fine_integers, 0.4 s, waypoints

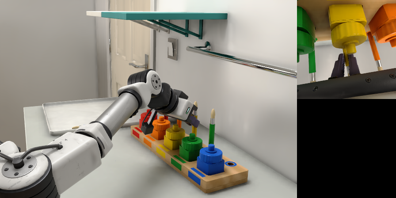R 852 -43 95, 75 29 -59, -37 93 0, 12. Base. Camera 414 -840 402, 35 90 -26, 93 -36 1
85206,-4341,9492,-4134,21733,2043,1174,0,0,0

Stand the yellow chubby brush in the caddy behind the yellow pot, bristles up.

85211,-4340,9403,-4143,21849,2042,2674,0,3,0
